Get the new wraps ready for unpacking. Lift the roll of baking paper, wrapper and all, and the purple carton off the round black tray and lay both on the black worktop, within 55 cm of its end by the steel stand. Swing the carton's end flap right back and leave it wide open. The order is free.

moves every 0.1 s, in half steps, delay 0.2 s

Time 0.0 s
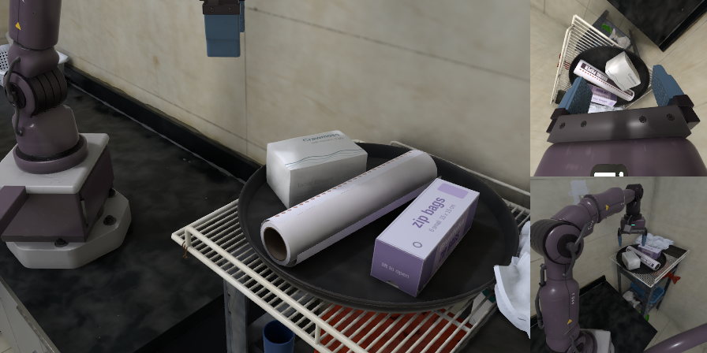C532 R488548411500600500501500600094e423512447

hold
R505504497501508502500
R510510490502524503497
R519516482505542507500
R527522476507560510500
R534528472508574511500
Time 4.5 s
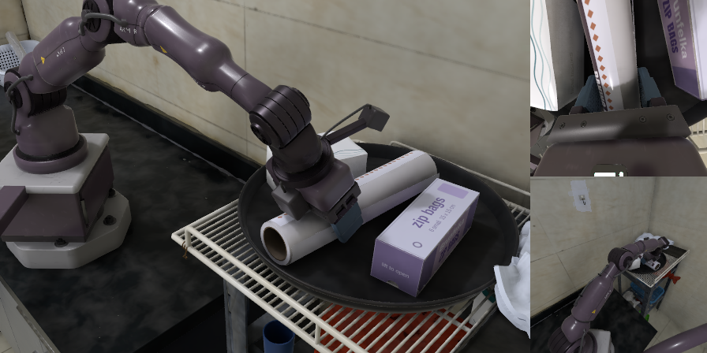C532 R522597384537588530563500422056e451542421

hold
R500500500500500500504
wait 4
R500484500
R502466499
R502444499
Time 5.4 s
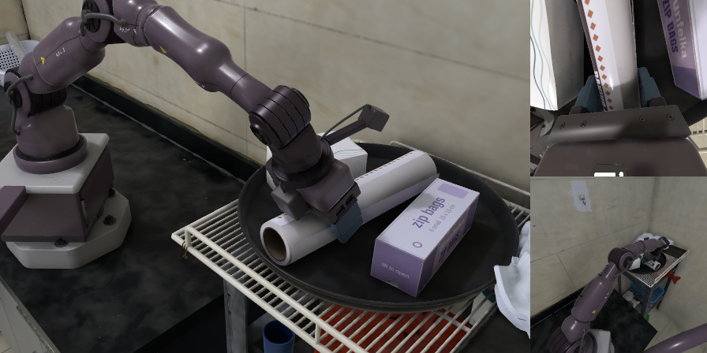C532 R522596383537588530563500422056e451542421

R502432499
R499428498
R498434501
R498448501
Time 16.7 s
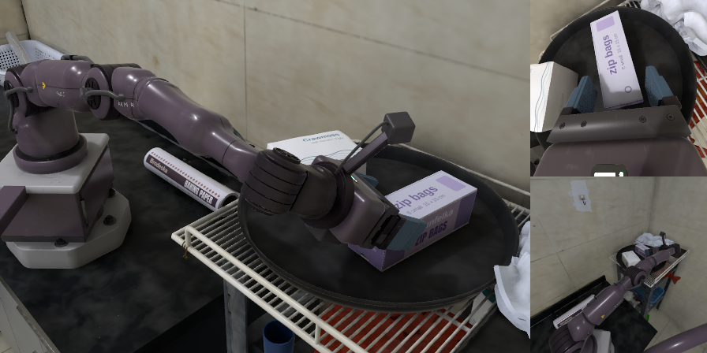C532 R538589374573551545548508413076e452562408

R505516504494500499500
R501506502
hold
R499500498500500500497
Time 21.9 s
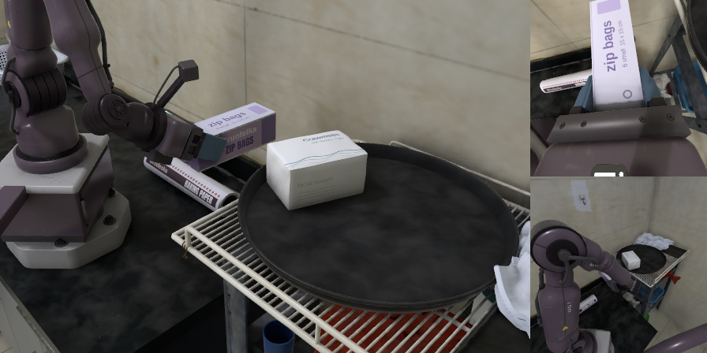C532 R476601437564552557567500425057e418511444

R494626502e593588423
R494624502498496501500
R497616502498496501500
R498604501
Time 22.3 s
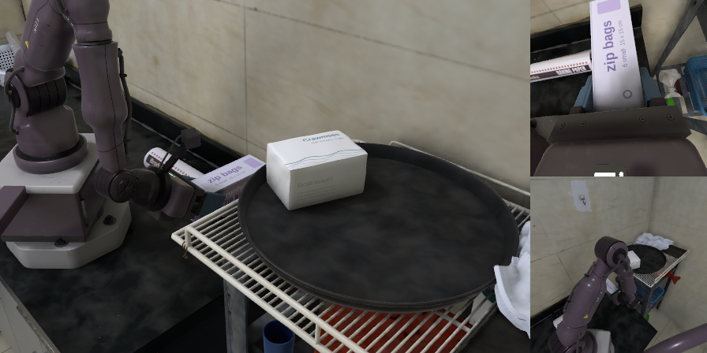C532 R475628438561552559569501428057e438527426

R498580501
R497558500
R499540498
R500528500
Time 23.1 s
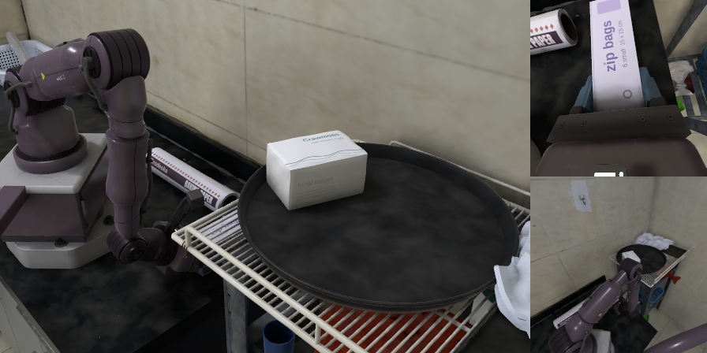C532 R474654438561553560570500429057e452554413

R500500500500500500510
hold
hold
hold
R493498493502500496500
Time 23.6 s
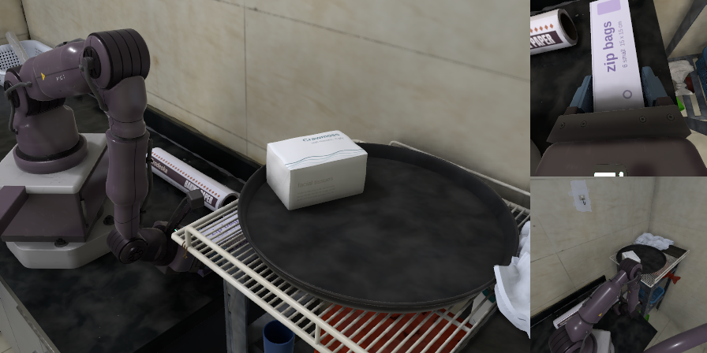C532 R474654438561553560570500429067e452554413

R483494483509500491500
R474490474517500483500
R469490470526500474500
R472492473527500472500
R479494480521500478500
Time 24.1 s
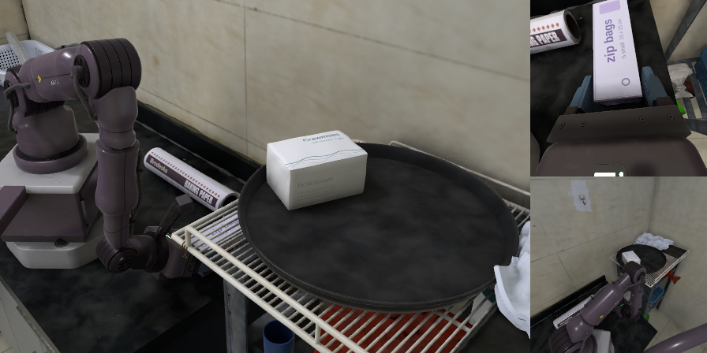C532 R471653435564544563570500429067e449557408

R490496490512500486500
R497498495505500494500
hold
hold
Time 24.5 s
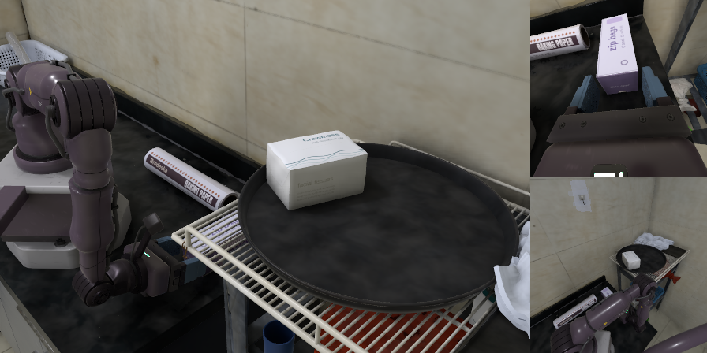C532 R467652431569523568570500429067e443566399

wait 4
R502502503
R503504505501500502497
hold
R500500500500500500497
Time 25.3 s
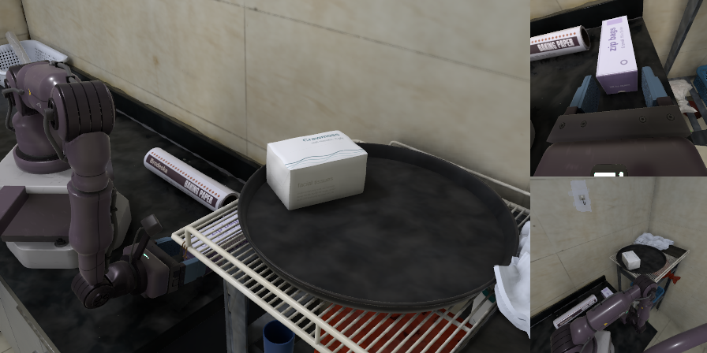C532 R467652431570522568570500429067e442566399

hold
R500500500500500500497
hold
R500500500500500500497
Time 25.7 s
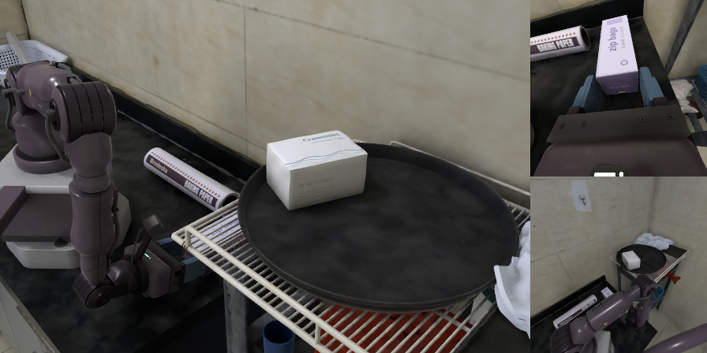C532 R467652431569522568570500429061e443566399

hold
R500500500498500501497
R499500498491500509500
R498500497481500518500
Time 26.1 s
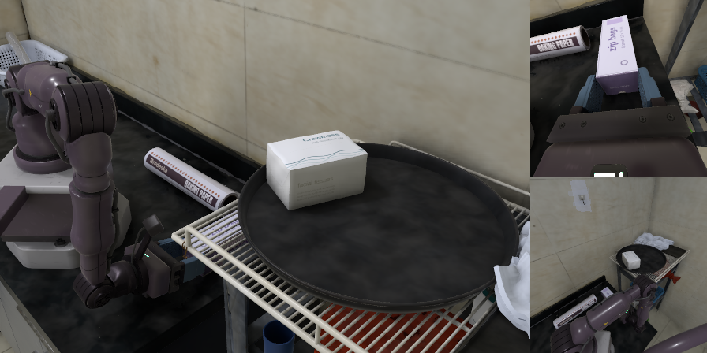C532 R467652431569522568570500429057e443566399

R497500495472500529500
R495498496463498538500
R494498495460498540500
R494496495460500540500
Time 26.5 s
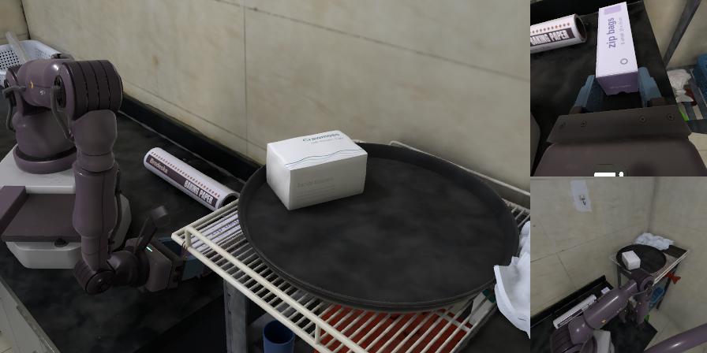C532 R466652430565540564570500429057e445558404

R494496495460500540500
R495496496461500542500
R497496495459500543500
R497494495458500541500
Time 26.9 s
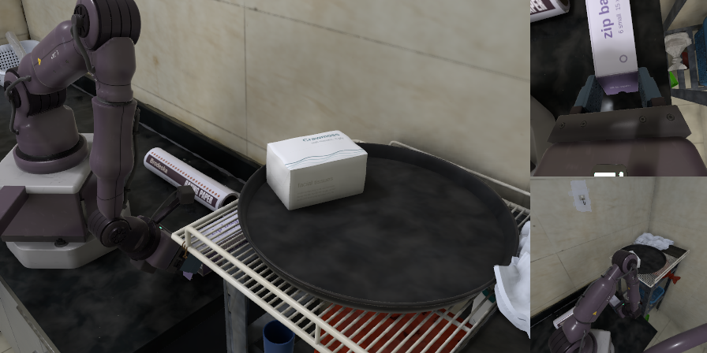C532 R465651429547575547570500429057e449541420

R496494498460500540500
R496494498461500542500
R498494497461500542500
R500494497461500539500
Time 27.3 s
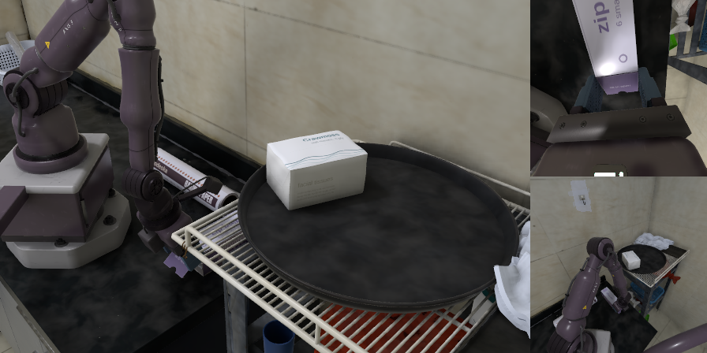C532 R464650429520596521570501429057e451531439

R499494498467500530500
R500496500474500523512
R500498500486500515500
hold
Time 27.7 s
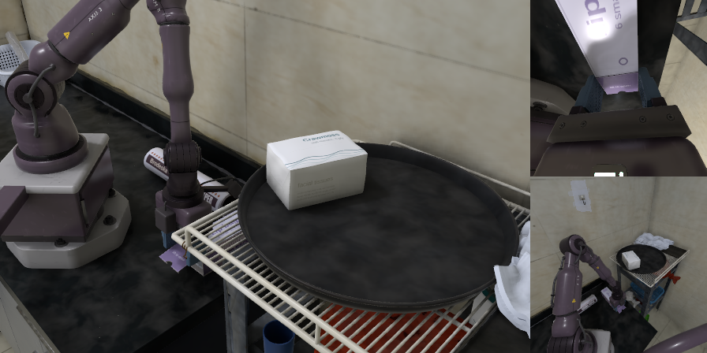C532 R464648428492599493571501429057e457534465

hold
hold
hold
R500504500509500492500
R498508501519500482500
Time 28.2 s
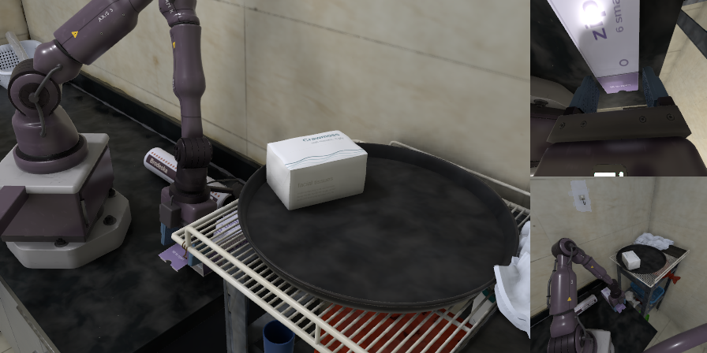C532 R464648428486598487570501429069e459537473

R497508500528500471500e475464373
R499510498534500464500e467474362
R499510498540500460500e466494363
R499510498546500454500e472516373
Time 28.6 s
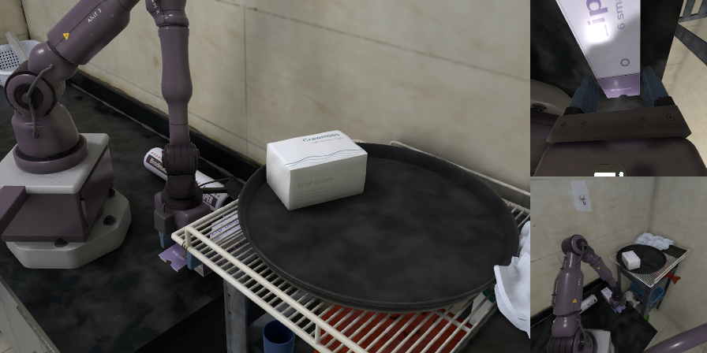C532 R464649428499600500570501429069e456532457

R499508498548500450500e479538383
R499508496548500450500
R498506494545500452500
R497504495541500457500
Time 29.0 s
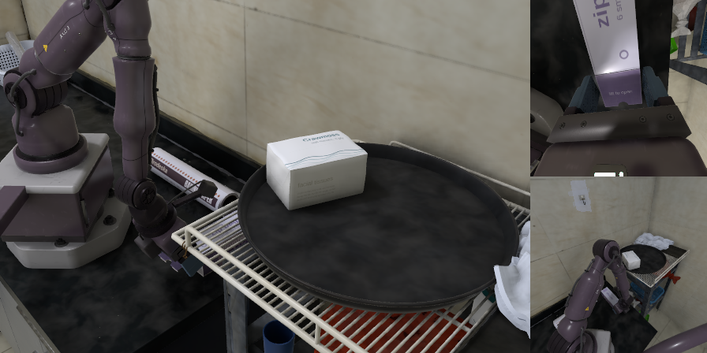C532 R463652428531590531570501429069e450535429

R496504498533500467500
R496502498524500476500
R499500498512500486500
R500500500505500497500
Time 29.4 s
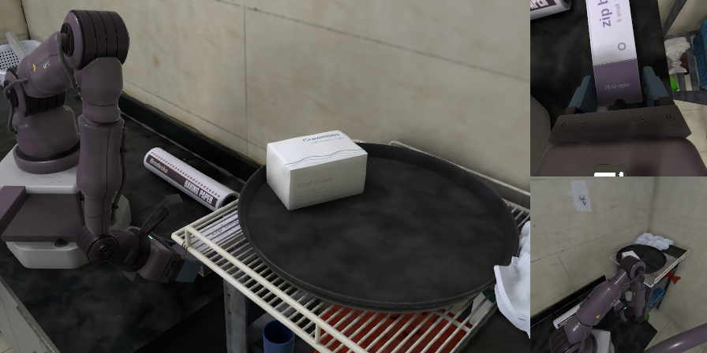C532 R463653427556562555570500429069e446548410

hold
R500502500500500500500
hold
R500500500500500500497
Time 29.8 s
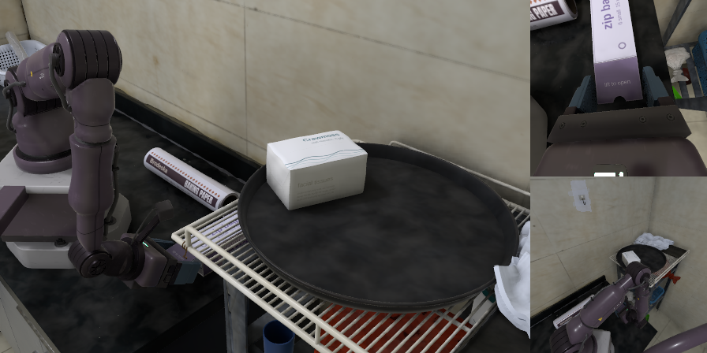C532 R463653427559555559570500429069e444552407

hold
R500500500500500500497
hold
R500500500500500500497
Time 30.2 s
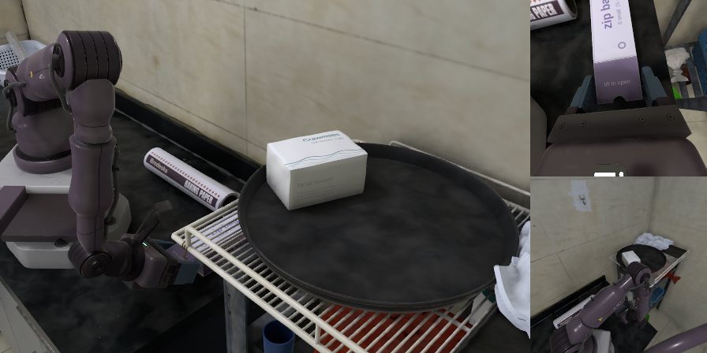C532 R463653427559555559570500429066e444552406

hold
R500500500500500500497
hold
R500500500500500500497
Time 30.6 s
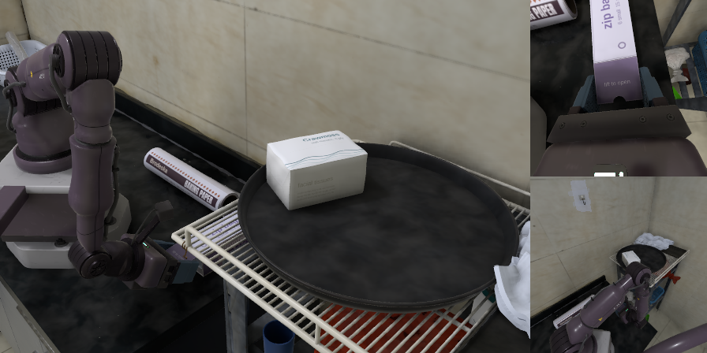C532 R463653427559555559570500429060e444552406

hold
hold
R499498498493500507500
R496494498483500517500
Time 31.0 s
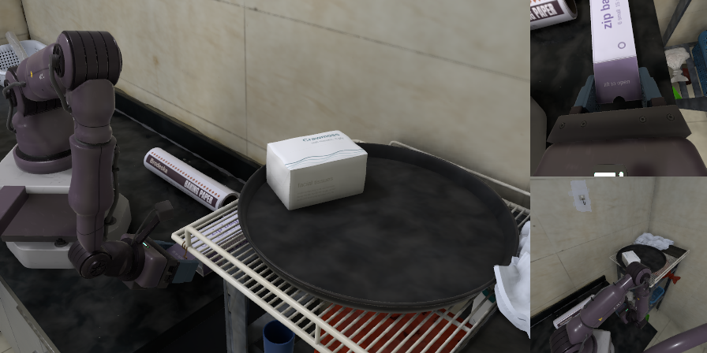C532 R463653427559555559570500429057e444552406

R495492496472500529500
R495488493461500539500
R495484493456500545500
R495484496456500545500
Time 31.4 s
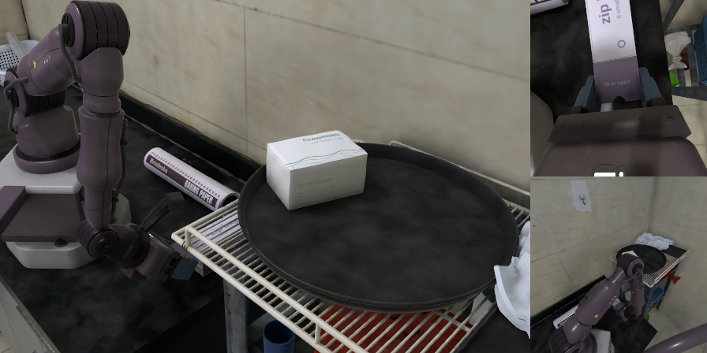C532 R462652426549573548570500429057e446545413

R496484498456500545500
R496484498455500548500
R500484500458500544500
R503486500460500540500
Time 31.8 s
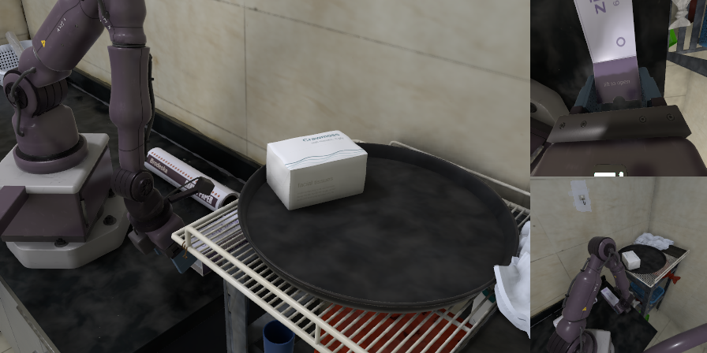C532 R461648425519596519570501429057e449530435

R504488502464500535500e533522631
R504490502469500529500e523530610
R501492502478502520500e515530585
R500496503488502511500e508518546
